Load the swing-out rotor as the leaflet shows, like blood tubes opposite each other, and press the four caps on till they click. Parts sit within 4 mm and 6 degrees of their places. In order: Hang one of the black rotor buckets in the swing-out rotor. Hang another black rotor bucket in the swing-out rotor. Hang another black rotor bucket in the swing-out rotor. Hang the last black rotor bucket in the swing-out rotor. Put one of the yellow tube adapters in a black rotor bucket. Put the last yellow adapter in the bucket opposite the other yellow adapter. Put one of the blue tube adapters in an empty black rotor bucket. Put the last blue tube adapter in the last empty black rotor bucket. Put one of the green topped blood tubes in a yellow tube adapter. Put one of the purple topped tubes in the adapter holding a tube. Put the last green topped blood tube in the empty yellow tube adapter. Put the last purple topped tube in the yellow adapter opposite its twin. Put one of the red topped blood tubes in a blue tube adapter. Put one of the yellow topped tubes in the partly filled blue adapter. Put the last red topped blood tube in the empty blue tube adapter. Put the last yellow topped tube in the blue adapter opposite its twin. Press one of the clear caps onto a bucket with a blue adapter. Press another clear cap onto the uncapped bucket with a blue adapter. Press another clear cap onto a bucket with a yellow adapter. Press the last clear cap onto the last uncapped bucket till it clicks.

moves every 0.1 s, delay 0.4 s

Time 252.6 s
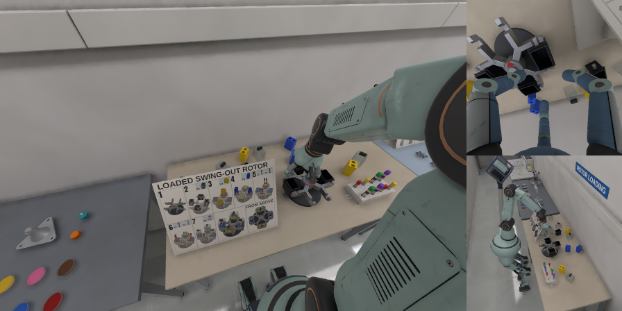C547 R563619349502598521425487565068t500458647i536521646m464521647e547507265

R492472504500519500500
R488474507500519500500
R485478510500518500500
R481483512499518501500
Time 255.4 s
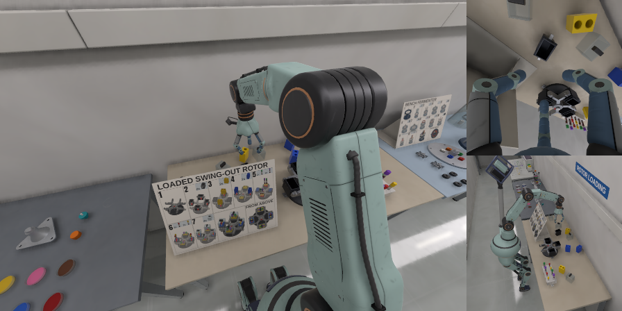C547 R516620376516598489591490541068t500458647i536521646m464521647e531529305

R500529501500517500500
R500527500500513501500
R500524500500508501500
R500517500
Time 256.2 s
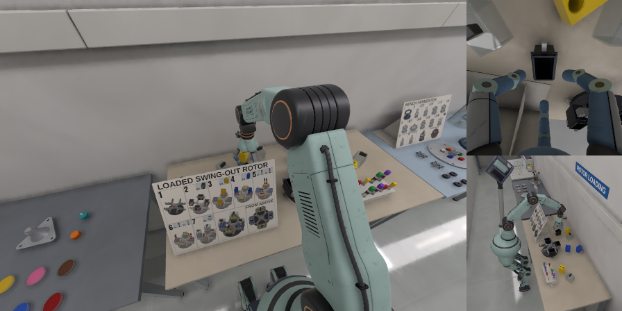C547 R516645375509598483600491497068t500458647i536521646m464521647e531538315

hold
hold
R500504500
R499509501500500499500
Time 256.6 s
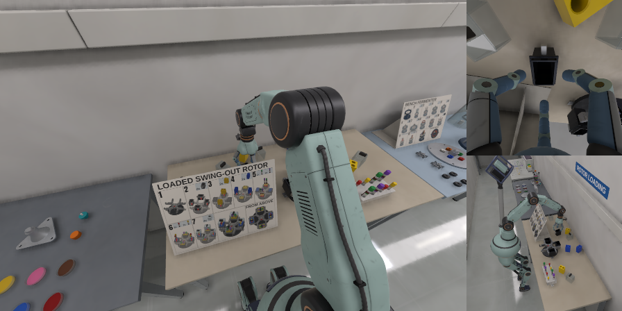C547 R516646375508598483600491497068t500458647i536521646m464521647e531539315

R499516501
R499520501t500505500i496498500m504497500
R500517500
R500510500t500505500i496498500m504498500
R500504500t500505500i496498500m505498500
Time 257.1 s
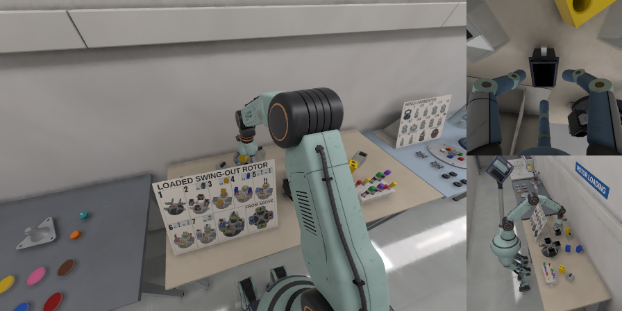C547 R515649376509598483599490497068t500458647i536521646m464521647e530541317

Rt500505500i496498500m505498500
Rt500505500i496498500m504497500
Rt500505500i496498500m504497500
Rt500499500i496498500m504497500
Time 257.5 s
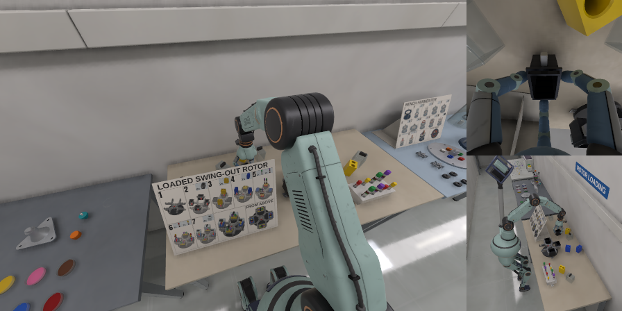C547 R515655376509598483599490497059t500463647i533519646m468518647e529543318

Rt500502499i499499499m502499499
Rt500505498i495496498m506497498
Rt500508498i494496498m507496498
hold
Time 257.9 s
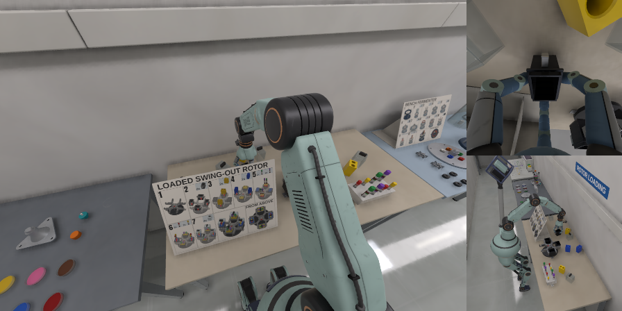C547 R515655376509598483599490497050t500468647i529517647m472516647e529543318

hold
R500500500t500505499i494495498
hold
R500498500
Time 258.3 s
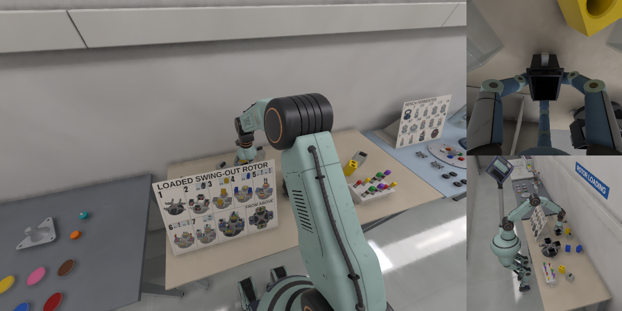C547 R515655376509598483599490497047t500469646i528517646m473516646e529543318

R500488500501497500500
R502476499501494500500
R507465498500489500500
R513458497500485500500
R521459496500483500500
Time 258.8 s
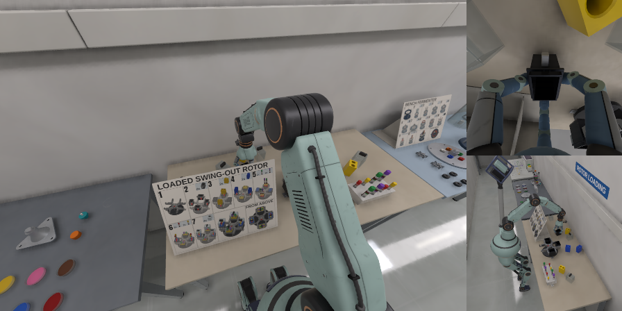C547 R515655376510598483599490498047t500469646i528516646m474515647e530542317

R528463495499483499500
R533467494500483499500
R536472493500482500500
R540477491500482500500
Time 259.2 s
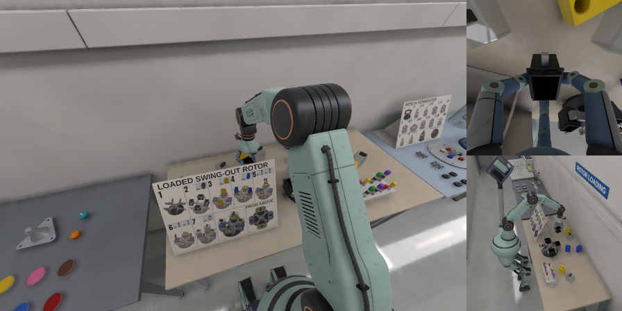C547 R520639375512598486598490516047t500469646i528516646m474515647e533533310

R542482490499483499500
R543489488499483499500
R544495486500482499500
R543501481500482499500
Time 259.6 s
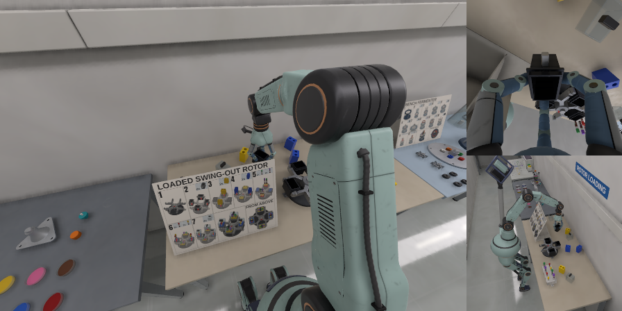C547 R535625372515598490590490542047t500469646i528516646m474515647e540524301

R541504477500483499500
R538503474500483499500
R536502471500483499500
R534501468500483499500
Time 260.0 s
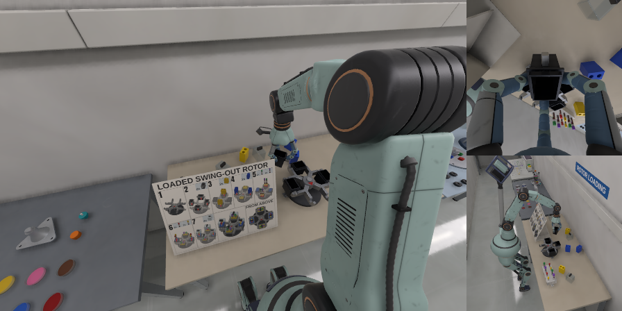C547 R554622367518598495575490565047t500469646i528516646m474515647e546518292

R533500466500483499500
R532500465500482499500
R529502466499483499500
R526504469499485499500
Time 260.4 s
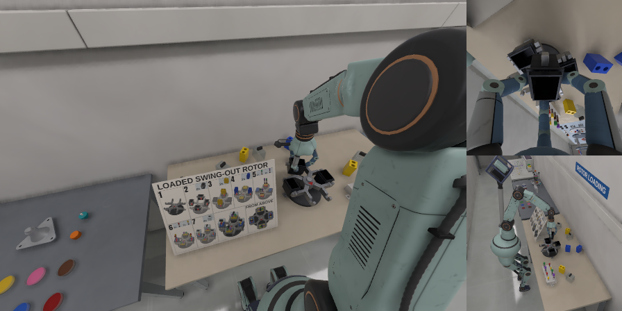C547 R571623355519598500556489582047t500469646i528516646m474515647e549513282

R523506474500487499500
R516510481500492499500
R510513488499496499500
R505511494
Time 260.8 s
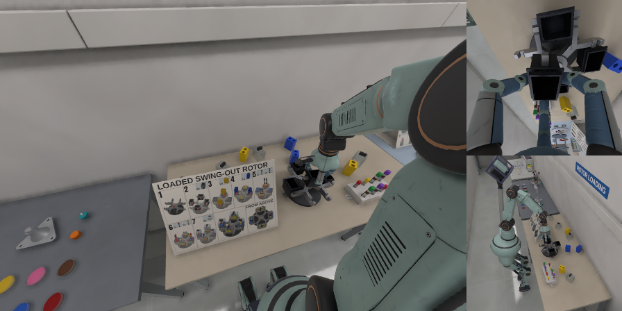C547 R585624340519598505533489594047t500469646i528516646m474515647e550509272

R501507499
R500503500
R500501500
hold
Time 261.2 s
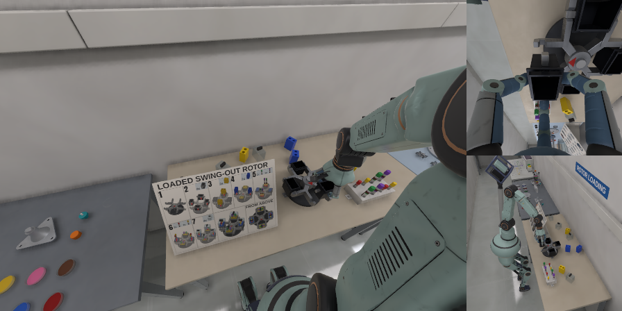C547 R591629333519598507522489597047t500469646i528516646m474515647e551509271

hold
hold
R500503500501500500500
R500507500i492496498m505498498
R500514500
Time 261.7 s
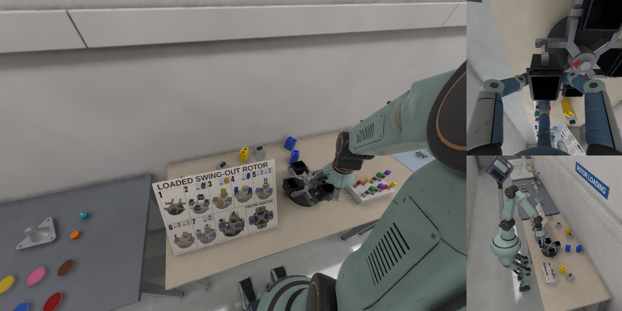C547 R591630333520598507522489597047t500469646i528516646m474515647e551509272

R500520500
R500523500
R500522500
R500518500
R500513500
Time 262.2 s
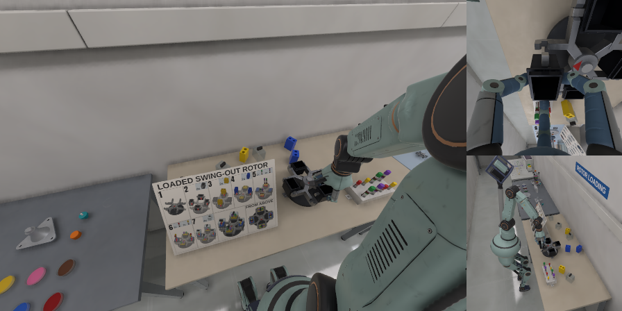C547 R591635333520598508522488597047t500469646i528517646m474516646e553510276

R500508500
R500505500
R500502500
hold
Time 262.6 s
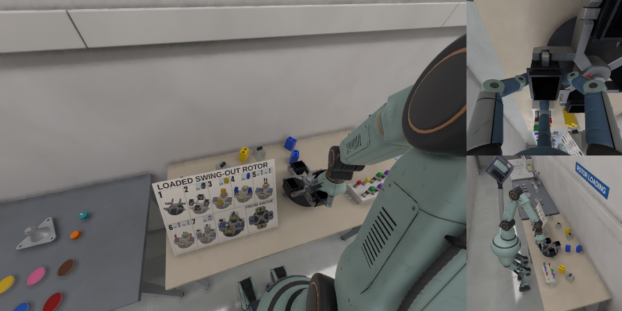C547 R591644333520598508522488597047t500469646i528517646m474516646e555513283

hold
R500500500t500502499i497497499m503499499
Rt500499500i499500500m501500500
Rt500498500i502501500m498501500
